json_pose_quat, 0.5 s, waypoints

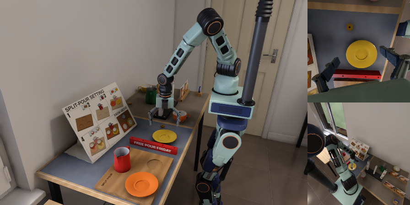R 333 208 73, 0 0 -100, -97 -26 0, 138. Base. Camera 38 1292 734, 29 -86 -42, -95 -32 1
{"arm": {"position": [0.333, 0.208, 0.073], "rotation": [0.000, -0.793, 0.609, 0.001], "gripper": 0.138}, "base": [0.000, 0.000, 0.000]}

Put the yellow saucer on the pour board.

{"arm": {"position": [0.333, 0.202, 0.042], "rotation": [0.000, -0.793, 0.609, 0.000]}}
